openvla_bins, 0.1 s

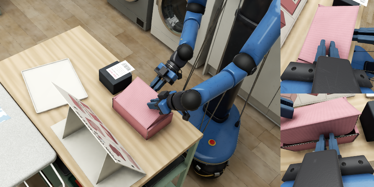R 52 -15 1500, -66 75 4, -66 -60 45, 13. L 50 44 1391, -60 9 79, 62 -57 54, 13. Base. Camera 2072, 7 -65 -76

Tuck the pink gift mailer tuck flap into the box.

129 127 128 128 128 128 35 129 129 130 128 128 128 35 128 128 128
